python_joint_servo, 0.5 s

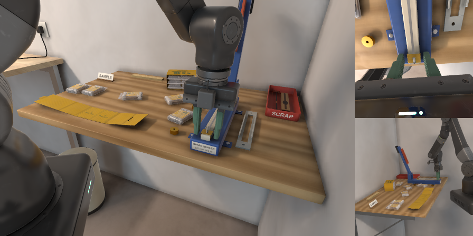R joints -25 34 106 0 41 -31, 443 108 53, -1 0 -100, 82 -57 -1, 38. Torso joints 470. Base. Camera 291 -281 309, 18 86 -47, 98 -20 1
arm.servo_j([-0.438, 0.596, 1.846, 0.004, 0.707, -0.535])
arm.gripper.move(0.038)
torso.move(0.470)
base.move(0.000, 0.000, 0.000)

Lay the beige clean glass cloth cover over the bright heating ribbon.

arm.servo_j([-0.452, 0.533, 1.824, 0.001, 0.784, -0.457])
